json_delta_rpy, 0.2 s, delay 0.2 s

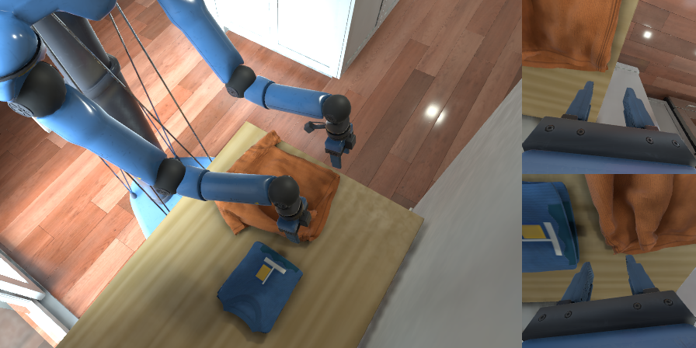R 635 -82 114, 21 2 -98, -10 100 0, 55. L 645 194 112, 20 0 -98, 0 100 0, 50. Base. Camera 757 -416 1135, -26 38 -89, 87 49 -5

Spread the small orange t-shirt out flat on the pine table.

{"right": {"position": {"x": -0.3, "y": -0.1, "z": -10.9}}, "left": {"position": {"x": 0.0, "y": -0.1, "z": -11.0}}}
